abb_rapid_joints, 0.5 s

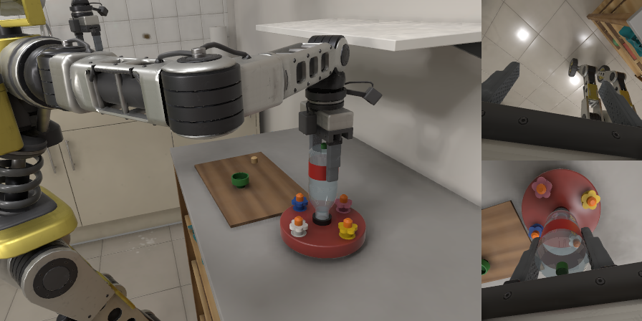R joints 86 90 -85 97 -90 91 -142, 358 -503 153, 0 -1 -100, -50 -86 1, 53. L joints -9 122 18 99 122 -92 17, 374 402 323, 0 0 -100, 0 -100 0, 110. Torso joints 423. Base. Camera -189 -830 450, 65 65 -40, 68 -73 -7
T_ROB_R: MoveAbsJ [85.8,89.8,-84.9,97.2,-90.3,91.3,-142.3], vmax, fine, tool0;
T_ROB_R: g_MoveTo 52.9;
T_ROB_L: MoveAbsJ [-9.3,121.7,18.4,99.1,122.1,-91.7,17.4], vmax, fine, tool0;
T_ROB_L: g_MoveTo 110.0;
Set_torso [422.5];
Set_base [0.0,0.0,0.0];

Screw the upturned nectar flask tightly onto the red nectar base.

T_ROB_R: MoveAbsJ [83.3,90.2,-82.7,97.1,-89.8,90.3,-96.2], vmax, fine, tool0;
T_ROB_R: g_MoveTo 43.5;
T_ROB_L: MoveAbsJ [-9.4,121.8,18.5,99.1,122.1,-91.6,17.5], vmax, fine, tool0;
Set_base [0.1,0.0,0.0];
